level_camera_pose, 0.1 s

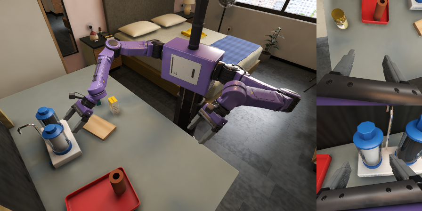R -411 653 527, -61 58 -54, -68 -2 74, 94. L 176 535 399, -52 82 -25, -42 0 91, 68. Base. Camera 834, 3 69 72, 100 -4 0
R397663382439558446432498574094 L544634350448582475458500591068 B500500500

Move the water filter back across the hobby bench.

R407657390442562447432499573094
